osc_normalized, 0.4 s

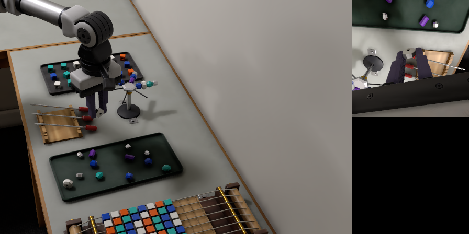R 673 -33 109, 1 -1 -100, -99 -17 0, 20. Base. Camera 280 -969 930, 43 64 -64, 86 -50 7

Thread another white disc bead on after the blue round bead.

[0.305, 0.530, 0.065, -0.001, -0.001, 0.152, 1.00, 0.000, 0.000, 0.000]
